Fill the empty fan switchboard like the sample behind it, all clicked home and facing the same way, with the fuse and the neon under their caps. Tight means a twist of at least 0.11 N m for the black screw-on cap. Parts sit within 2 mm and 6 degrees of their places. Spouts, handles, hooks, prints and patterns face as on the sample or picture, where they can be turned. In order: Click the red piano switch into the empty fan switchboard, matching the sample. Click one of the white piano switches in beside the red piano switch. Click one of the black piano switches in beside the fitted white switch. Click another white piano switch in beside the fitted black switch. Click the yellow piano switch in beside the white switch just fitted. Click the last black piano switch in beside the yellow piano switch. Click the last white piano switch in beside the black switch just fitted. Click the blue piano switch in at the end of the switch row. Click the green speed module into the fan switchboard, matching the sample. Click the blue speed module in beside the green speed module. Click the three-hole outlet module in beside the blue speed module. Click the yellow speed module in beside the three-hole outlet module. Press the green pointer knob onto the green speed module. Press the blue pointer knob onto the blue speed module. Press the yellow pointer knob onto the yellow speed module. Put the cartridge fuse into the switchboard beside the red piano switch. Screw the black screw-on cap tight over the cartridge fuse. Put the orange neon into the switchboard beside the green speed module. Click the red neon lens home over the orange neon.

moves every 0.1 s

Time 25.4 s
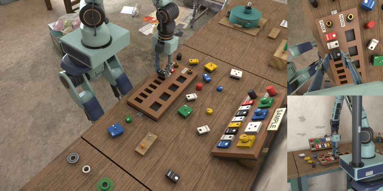C547 R524673449501600500579499439044e480535482

R500500500
hold
R500501500
R500503499
R500506499499500501500
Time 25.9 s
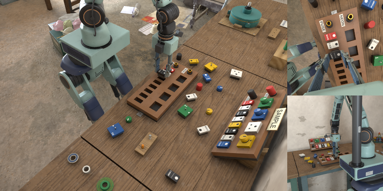C547 R524674449501600500579500439044e480535482

R500508499
R501509500
R500511499
R500512500
